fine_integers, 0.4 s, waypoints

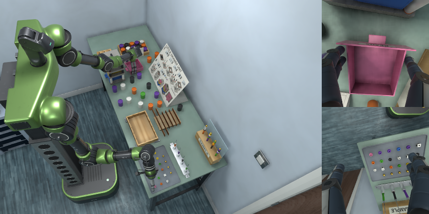R 459 -383 179, 0 0 -100, -9 100 0, 126, tips 0 -75 146, 12 74 147, -12 74 147. L 487 628 37, -12 -4 -99, -28 96 0, 123, tips 0 71 146, 12 -69 147, -12 -69 147. Base. Camera 335 -801 1669, 17 51 -84, 98 -21 7
45864,-38330,17900,1362,-31377,-54,12610,0,-7488,14558,1151,7366,14673,-1152,7367,14672,48704,62799,3720,4294,-29865,278,12315,0,7097,14596,1151,-6933,14734,-1152,-6924,14695,0,0,0

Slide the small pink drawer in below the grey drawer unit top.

45843,-38343,17902,1360,-31373,-81,12610,0,-7483,14560,1152,7361,14675,-1151,7361,14675,48674,62776,3123,4302,-29880,269,9418,0,5772,14722,1151,-5883,14781,-1151,-5763,14738,3,-13,-3
